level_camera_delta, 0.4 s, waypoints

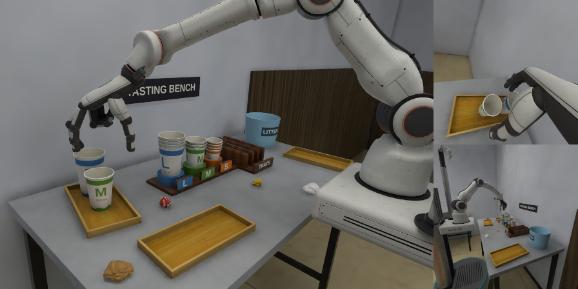R -289 279 775, 2 100 0, -100 2 -6, 119, tips 21 -4 176, 34 136 178, 9 136 178, -14 57 94, -30 55 85. Base. Camera 1271, 2 31 95, 100 -7 0

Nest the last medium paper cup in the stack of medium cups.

R490544489500497502500t500501500i500500500m500500500r500500500l501500500 B500500500
